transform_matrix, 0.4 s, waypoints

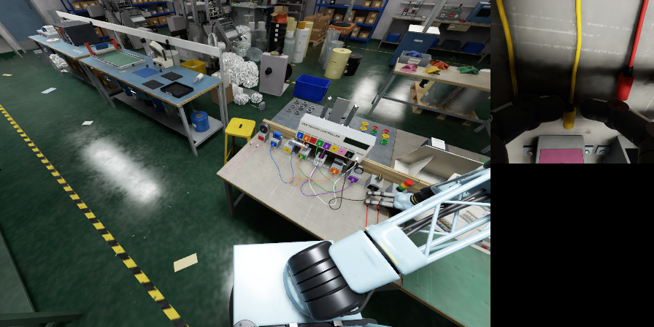R 396 -654 10, 22 -3 -97, 54 84 9, 14, tips 0 -20 158, 30 125 157, 0 18 160, -30 125 156. Base. Camera 18 199 902, 65 -3 -76, -5 -100 0
matrix: -0.814 0.537 0.224 0.396 0.544 0.839 -0.035 -0.654 -0.206 0.094 -0.974 0.010; gripper: 0.014; thumb: 0.000 -0.020 0.158; index: 0.030 0.125 0.157; middle: 0.000 0.018 0.160; ring: -0.030 0.125 0.156
base: 0.000 0.000 0.000

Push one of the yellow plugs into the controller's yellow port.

matrix: -0.814 0.536 0.224 0.396 0.543 0.839 -0.038 -0.654 -0.208 0.091 -0.974 0.004; gripper: 0.015; thumb: 0.000 -0.020 0.157; middle: 0.000 0.017 0.159; ring: -0.030 0.124 0.157
